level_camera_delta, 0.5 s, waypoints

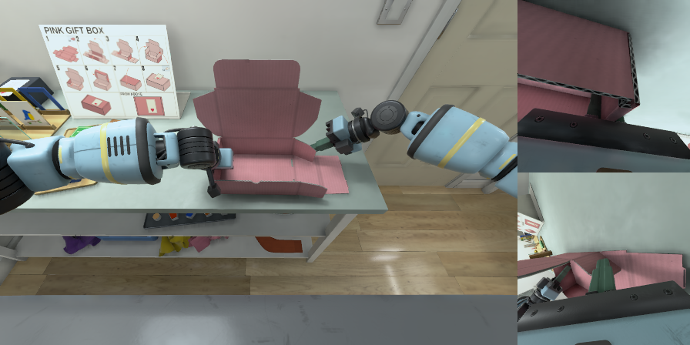R 169 437 422, -68 70 21, 72 69 0, 0. L -121 464 378, 2 86 51, -100 1 1, 9. Base. Head 0 53. Camera 1286, 0 80 60, 100 0 0

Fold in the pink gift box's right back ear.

R440499465508509500501 L500504499501499499498 B500500500
